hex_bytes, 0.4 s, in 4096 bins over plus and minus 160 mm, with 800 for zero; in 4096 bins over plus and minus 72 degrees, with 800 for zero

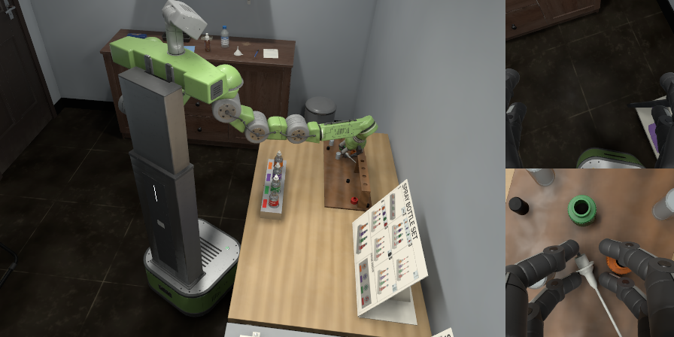R 484 1221 1572, -9 90 43, 99 2 16, 18, tips 18 -17 146, 18 17 147, -18 17 146, -18 -16 146. L -170 1149 1976, 28 81 52, 88 0 -48, 126, tips 18 74 147, 18 -74 147, -18 -74 147, -18 74 147. Base. Camera 1254, 1 65 76, 100 -2 0

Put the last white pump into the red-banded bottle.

800800800800800800E7A8008288008007C97FD8007CF80380082F800800800800800800800000800800800800800800800800800800800800800800800
